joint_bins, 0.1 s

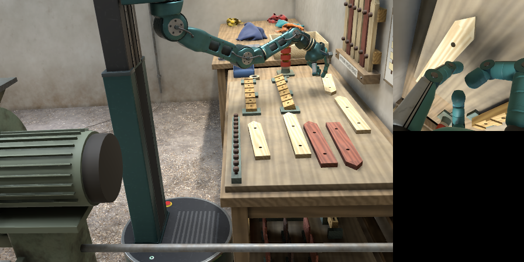R joints -31 55 52 -25 -52 -141, 698 330 867, 32 17 -93, -95 0 -33, 10, tips 0 0 153, 17 10 112, -18 10 112. Torso joints 552. Base. Camera 347 -1400 1401, -13 90 -42, 99 11 -9

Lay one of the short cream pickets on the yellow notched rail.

129 127 118 116 146 144 17 128 128 128 128 128 128 128 128 128 128 128 128 128
